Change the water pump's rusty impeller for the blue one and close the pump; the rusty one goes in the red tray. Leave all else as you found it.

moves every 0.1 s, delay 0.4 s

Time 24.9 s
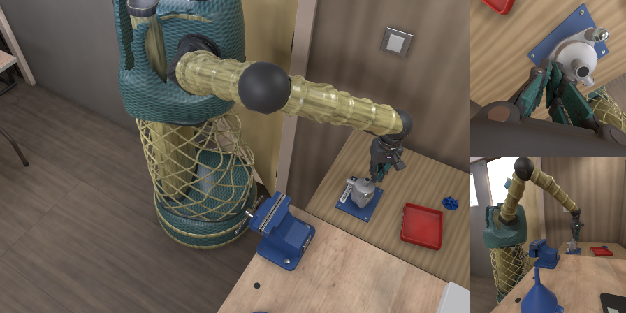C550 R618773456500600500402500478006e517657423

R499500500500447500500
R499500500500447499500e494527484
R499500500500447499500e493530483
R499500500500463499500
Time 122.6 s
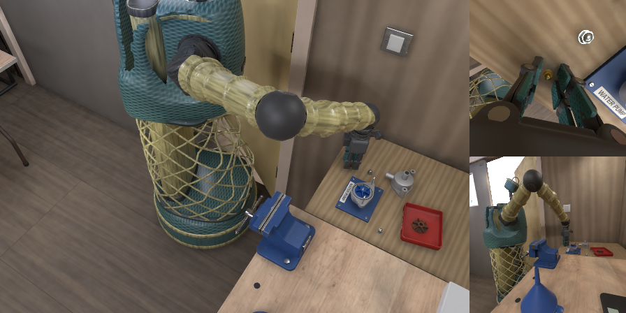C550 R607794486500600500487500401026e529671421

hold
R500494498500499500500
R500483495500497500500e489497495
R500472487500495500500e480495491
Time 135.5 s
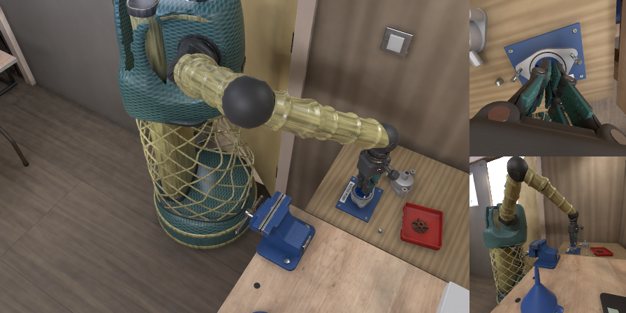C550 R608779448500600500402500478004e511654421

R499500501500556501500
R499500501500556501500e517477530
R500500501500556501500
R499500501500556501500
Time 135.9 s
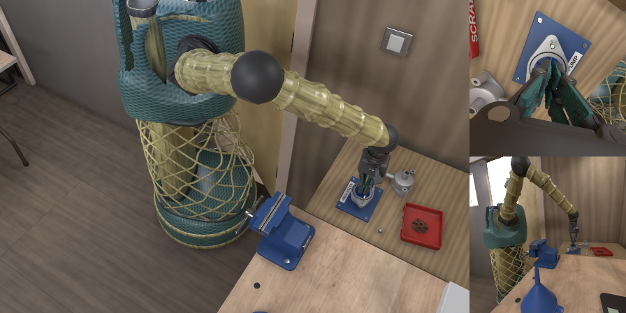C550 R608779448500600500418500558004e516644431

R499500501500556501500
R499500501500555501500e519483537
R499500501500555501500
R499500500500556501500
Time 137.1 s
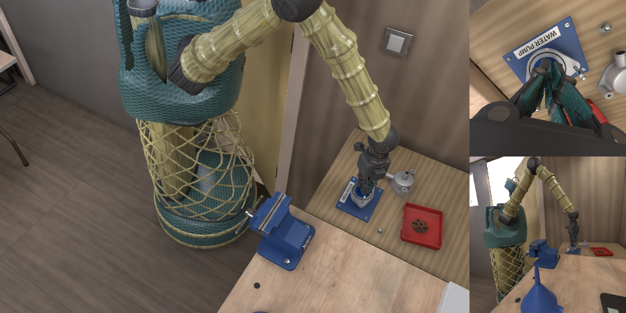C550 R609779449501600501600499501004e541625478

R499499500499554502500
R499499500499547501500
R499499500499539501500
R499499500499530501500
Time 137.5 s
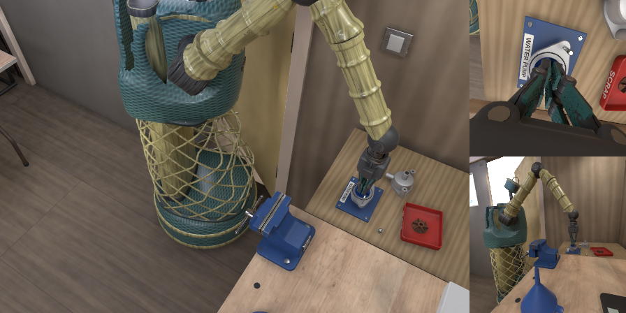C550 R609779449501600501568500426004e549626494

R499499500499520501500
R499499500499510501500
hold
hold
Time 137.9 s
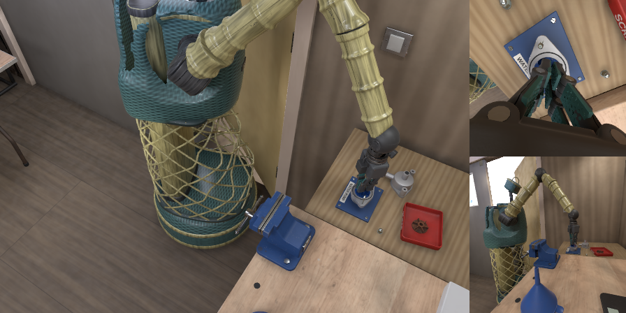C550 R609779449501600501503501400004e556629507

R499499500500499500516
hold
hold
R500500501500497501500
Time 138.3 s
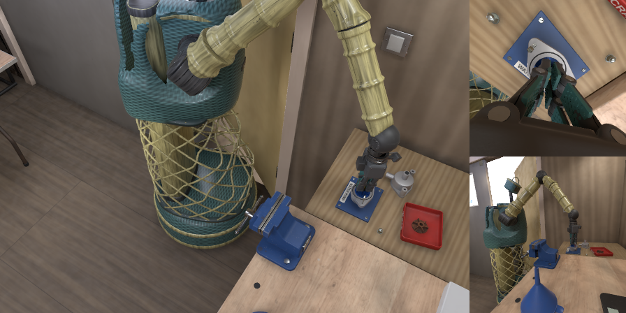C550 R609779449500600500494500400004e558630510

R500500501500491501500e497498492
R500500501500485500500
R499500500500475500500
R499500500500465500500
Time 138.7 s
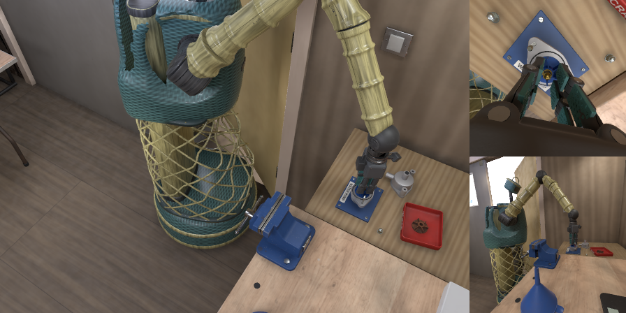C550 R609778449500600500495500400022e557630509

R500500500500455500500
R500499501501448500500
R500499500501445500500
R500500500500444499500e478496458
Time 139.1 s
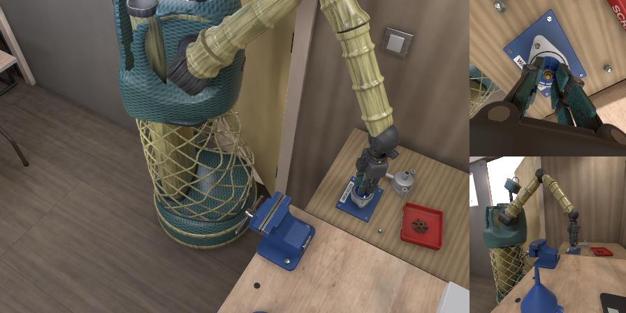C550 R609779449500600500524500403022e554627502

R500500500500444499500
R500499500500445500500
R500499500500445500500
R501499501500444500500e478506459
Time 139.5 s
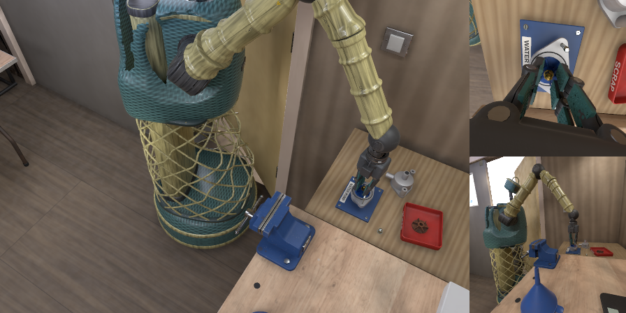C550 R608779449500600500591500458022e545625486

R500500501500444500500
R499500500500444500500
R500500500500445500500
R500500501500445500500
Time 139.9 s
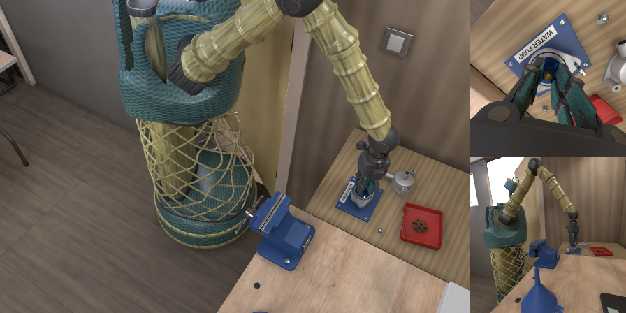C550 R608778449500600500596500528022e536626469

R500500501501445499500e478518458
R500500501501445500500
R500500500500445500500e480522462
R500500501500444499500
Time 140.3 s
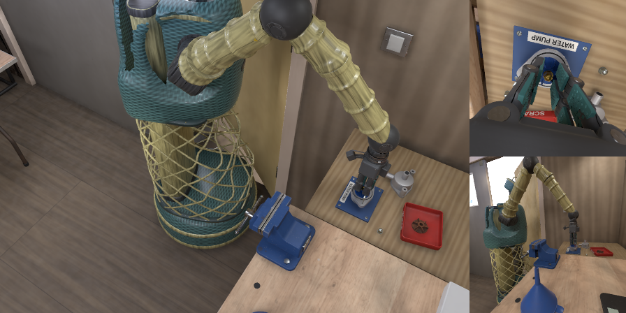C550 R608778449500600500543500590022e528631453

R500499501500444499500
R499499500499445499500e484524471
R500500500499445500500
R500501500500445500500
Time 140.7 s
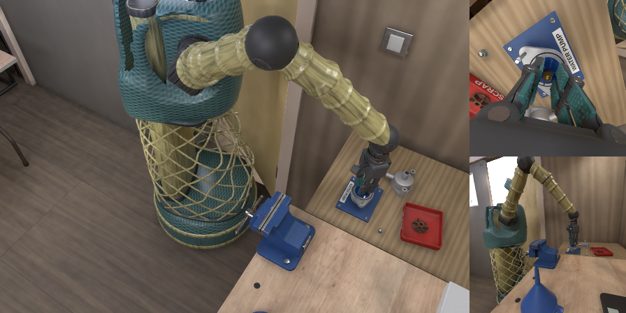C550 R608779449500600500452500588022e519641436

R500500501500445500500e488525476
R499500501500444500500
R499500501500445500500
R501499501500446499500e491520485
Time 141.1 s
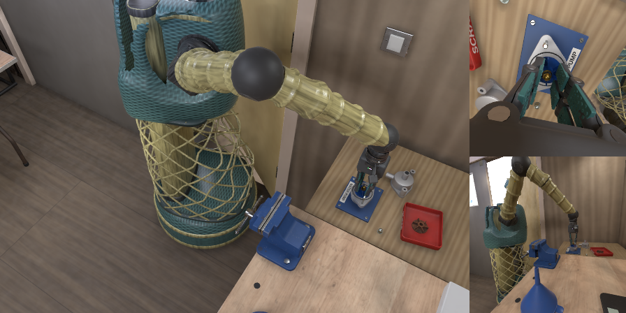C550 R608779448500600500406500534022e513651425

R501500501500447499500
R499500500500447500500e493519487
R500499500500447500500
R500500501500448499500e493520487
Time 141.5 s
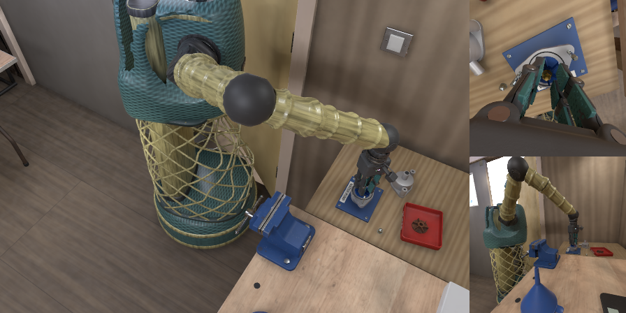C550 R608779448500600500411500454022e509660417

R500499501499463499500e493519488
R500500500500484500500
hold
R500500501500500500500
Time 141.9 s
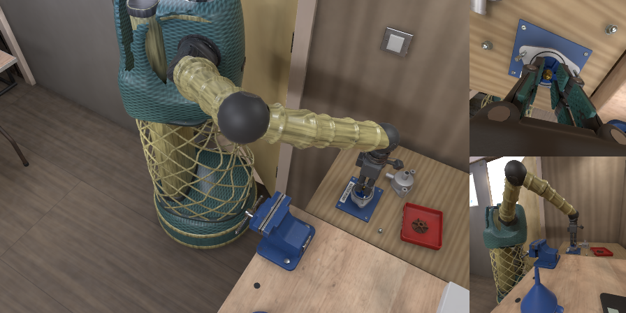C550 R608779448500600500471500404022e506668412

hold
R499500501500500500478
R500500501
hold
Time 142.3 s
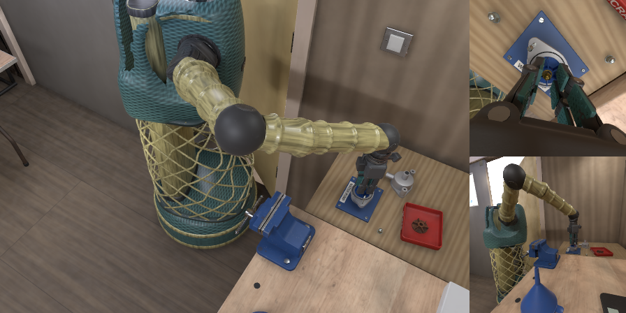C550 R608779448500600501495501400022e505671410

hold
R499499500500501500500
R499499501500516500500
R499499501500537500500e507477514
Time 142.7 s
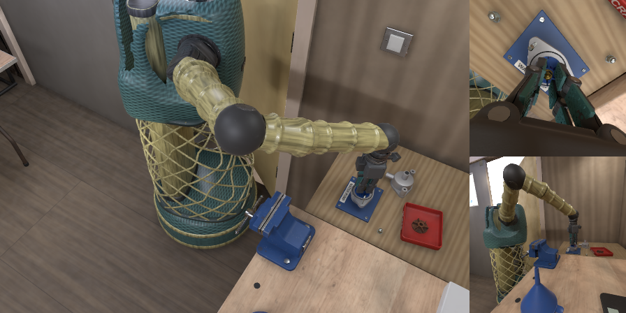C550 R608779448500600501495501400006e505671410

R499499501500550500500
R500499501500554501500
R499499501500555501500
R499499500500555501500
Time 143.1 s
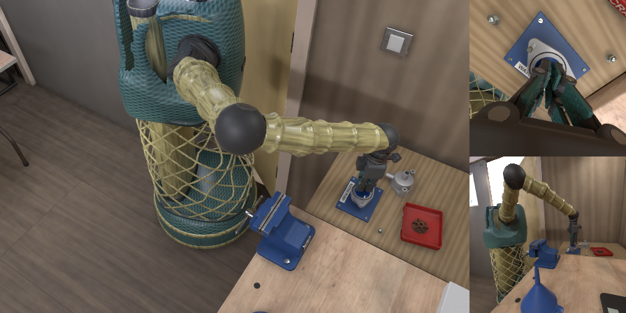C550 R608779448500600501478501402004e506667412

R499499501500555501500
R499499501500556501500e511478520
R499499501500557501500
R499499501501556501500
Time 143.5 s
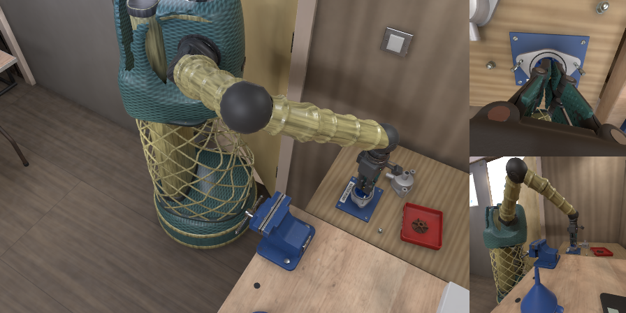C550 R608779448501600500415501447004e510657419

R499499501501556501500e515476526
R499499501500556501500
R499499501500556501500e517477532
R499500501500556501500
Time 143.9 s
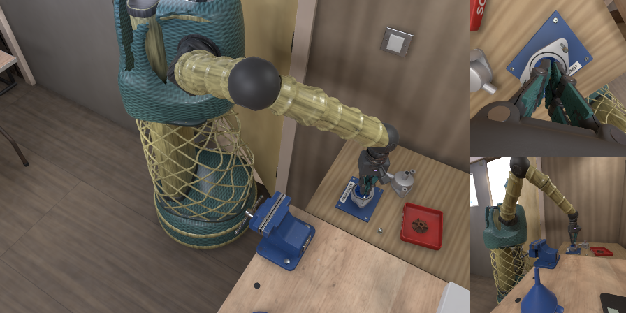C550 R608779448501600500404501528004e515646429

R499500501500556501500
R499500501500556502500
R499499501500556502500e521483537
R499499501500556501500
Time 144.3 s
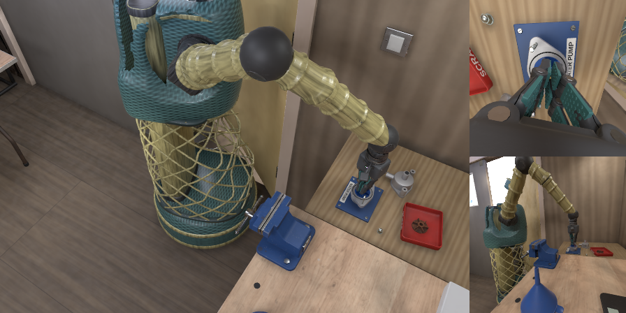C550 R608779449501600500456500590004e522637442

R499499500500556501500
R499499500500556501500
R499499501500556501500
R499499500500556502500e522494541
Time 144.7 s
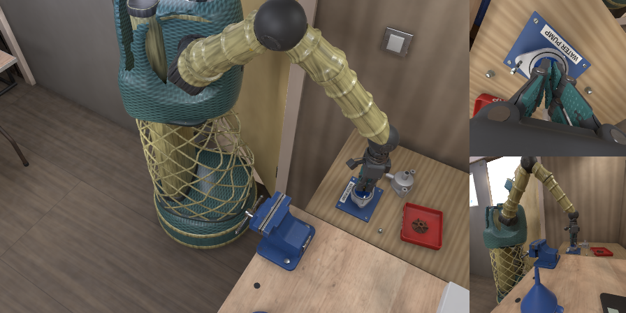C550 R608779449501600500537499593004e530629458

R499499500500556502500
R499499500499556501500
R499499501499556501500e521501541
R499499501499556501500
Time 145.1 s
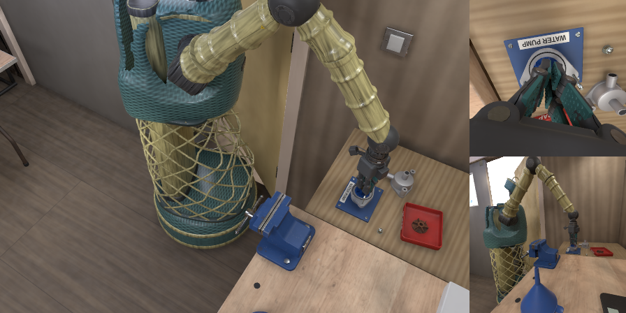C550 R609779449501600501594499534004e539625474

R499499500500556501500
R499499500500556501500
R499499501499551501500e518508534
R499499501499545501500
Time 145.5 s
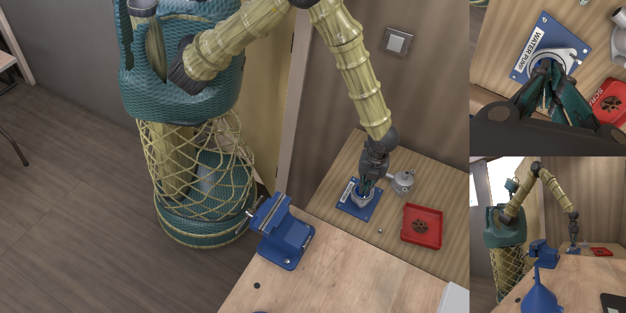C550 R609779449501600501588500453004e548625490

R499499500500536501500
R499499500500527501500
R500499500500498500500
hold
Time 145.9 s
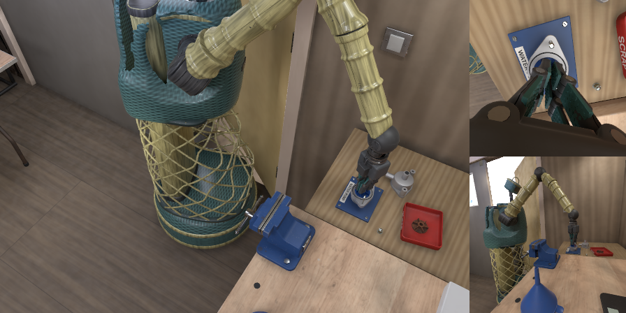C550 R609779449501600500529500404004e555628505

hold
hold
hold
R500499501500499500530
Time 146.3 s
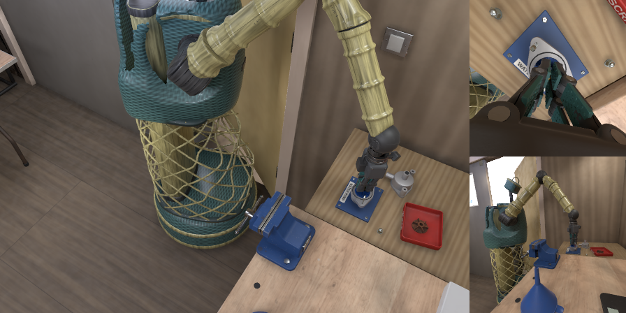C550 R609779449500600500511500401004e556629507

hold
hold
R500498500500499500500
R500487500500500500500
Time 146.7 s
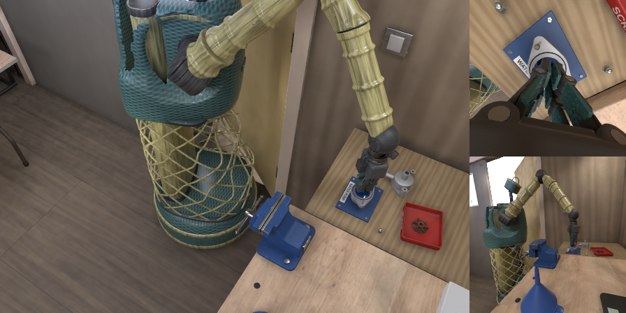C550 R609779449501600501512501401004e556629507

R500475500500498500500
R501474502499485499500
R503481502498469498500
R507489502498458497500
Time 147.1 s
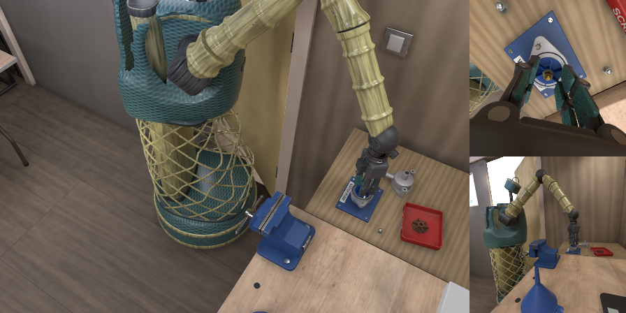C550 R609778449500600501513501401036e555628507

R510493503497453497500e478488469
R512494504496451498500e480492469
R513496505495451498500
R514498505495451498500
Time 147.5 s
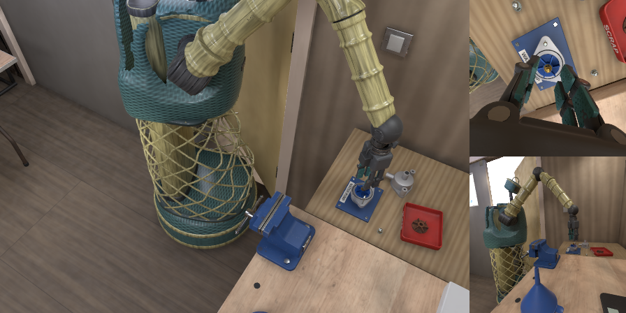C550 R610768450503600499543498410036e547621504

R513499505495451499500
R513499505494451499500
R513500505493451499500
R513500505493451499500e490505470
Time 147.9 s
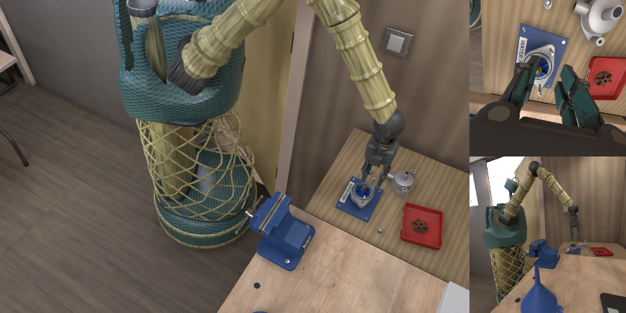C550 R615766451507600496592492462036e540619491

R513501505492451500500e491506470
R512501504491451500500e493508473
R513501505491451500500e494509476
R513501505491452501500e495510476
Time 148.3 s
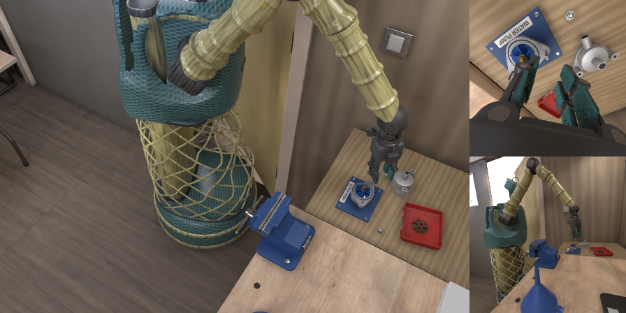C550 R622766453513599494589491544036e536621480

R513502505490452501500e496510476
R513502504489452501500e497511477
R513502505488451501500
R512502505488452502500
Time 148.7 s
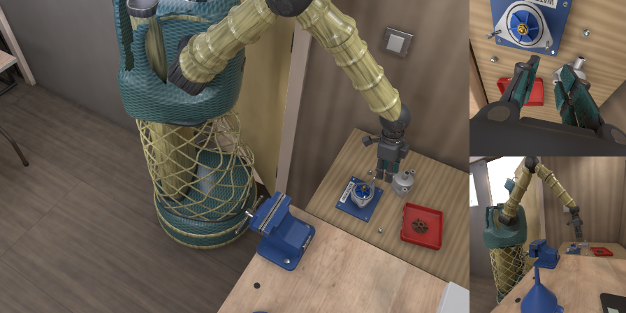C550 R627767455517598491536502593036e533624469

R512502506487452502500
R513502505487453502500
R513501505487453502500e499515479
R513501504486452503500e500516479
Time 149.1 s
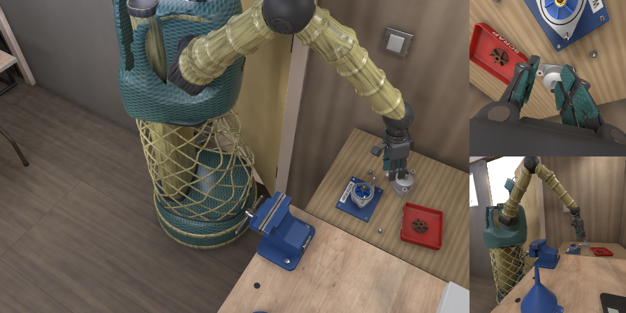C550 R633768457522597489465519592036e532629459

R513502504485453503500e501515484
R513502505484453503500e503514487
R513502506484453504500e503513489
R513501505483454504500e504512491
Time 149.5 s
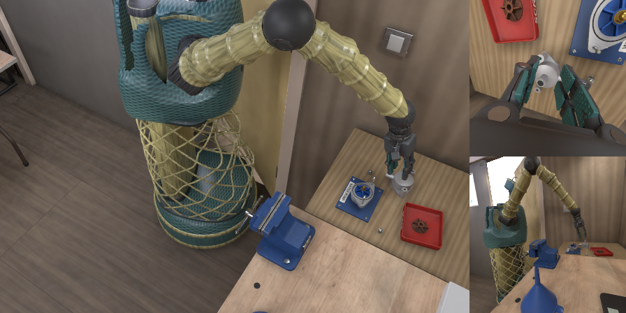C550 R638769458526596487418529549036e532636451

R512503504483454504500e505512492
R512502504483454504500e505510494
R512502505483457505500e506510496
R509502504485466504500e505508497
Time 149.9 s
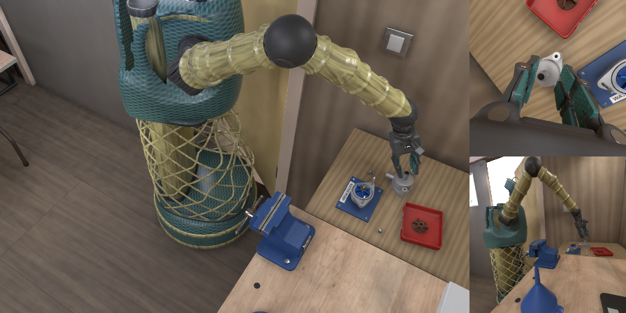C550 R644770460531594484408524468036e534642446

R507502503490476502500e503504498
R503501502495487501500
hold
hold
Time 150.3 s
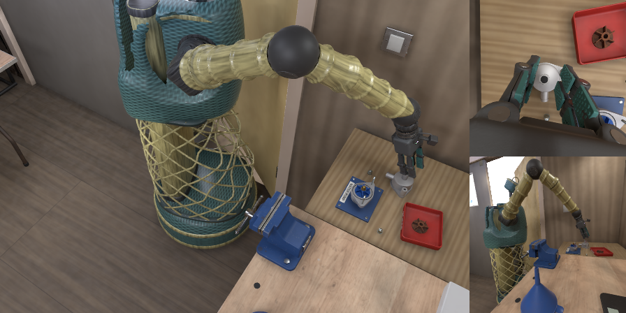C550 R649771462535592481444504417036e536646444

hold
R500509500
R500517499
R500520500
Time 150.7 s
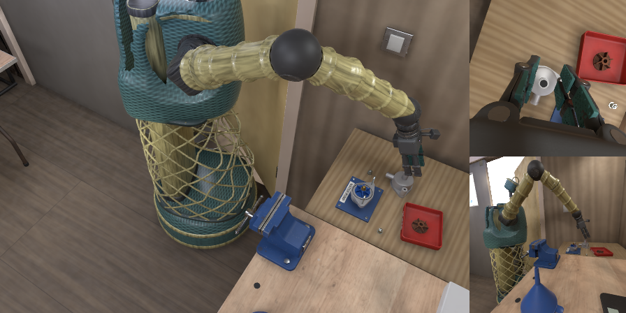C550 R650771462536592481454500411036e537646444

R500517501
R499514501e506507499
R499510500
R500505500
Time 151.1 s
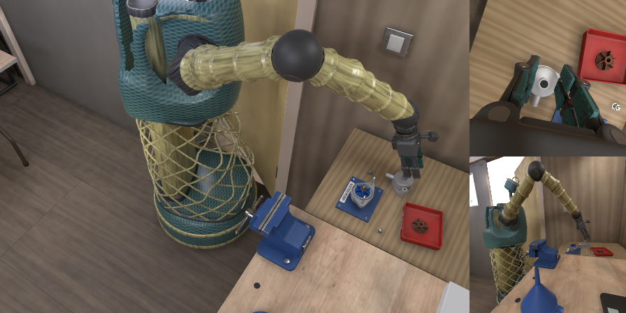C550 R650777462536592481454500411036e540648445

hold
hold
hold
R500500500500500500464
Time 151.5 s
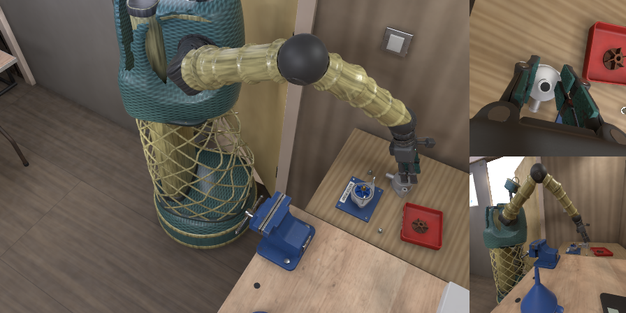C550 R650782462536592481454500411036e542650445

hold
hold
hold
R500497501
